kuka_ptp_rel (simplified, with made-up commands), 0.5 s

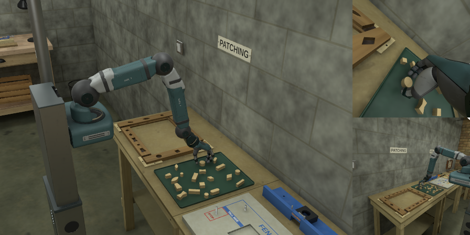R joints 9 68 102 -27 0, 596 -74 28, 0 0 -100, 99 -17 0, 40, tips 15 19 124, 21 74 125, 4 75 125. Torso joints 862. Base. Camera -255 -1377 1073, 42 78 -46, 88 -47 0

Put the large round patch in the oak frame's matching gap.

PTP_REL {A1 0.00, A2 0.08, A3 -0.09, A4 0.01, A5 0.00}
GRIP(29.9)
SET_thumb({thumb_x -0.1, thumb_y 5.3, thumb_z 0.0})
SET_index({index_x 0.0, index_y -5.9, index_z 0.4})
SET_middle({middle_x 0.0, middle_y -6.5, middle_z 0.3})
